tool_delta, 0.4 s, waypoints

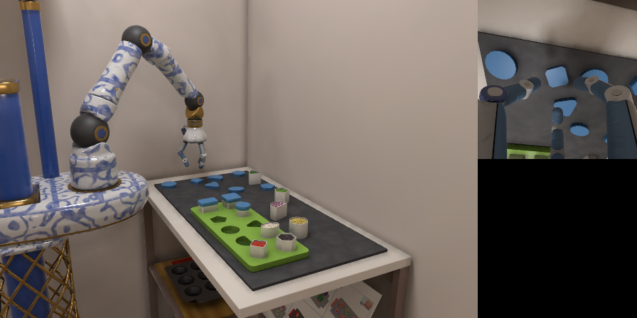R -170 452 1575, 0 100 0, 99 0 11, 54, tips 0 -35 146, 30 17 146, -31 18 146. Base. Camera 542, 0 27 96, 100 0 0

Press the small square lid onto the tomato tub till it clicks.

R498500516500500500501t500500500i500500500m500500500 B500500500
